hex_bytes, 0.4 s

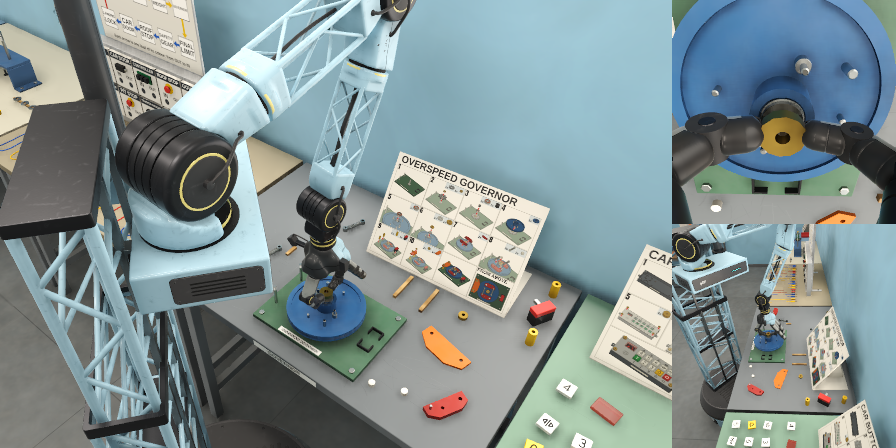R -22 1066 956, 3 100 0, 61 -2 79, 25, tips 0 -26 157, 30 96 176, 0 22 159, -30 108 171. Base. Camera 1151, 0 66 75, 100 0 0

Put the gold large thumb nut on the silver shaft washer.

7F88237D9800800800CC8800746834800800800800914877800800800800800800
